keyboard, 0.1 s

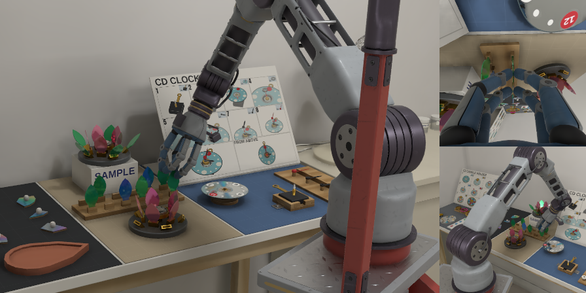R -97 611 1712, -41 86 -31, 56 -3 -83, 0, tips 18 -6 147, 18 9 147, -18 8 147, -18 -9 147. Base. Camera 1516, 1 30 95, 100 -4 0

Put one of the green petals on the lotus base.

> index 0 1 -1 middle 0 2 -1 ring 0 -2 -1
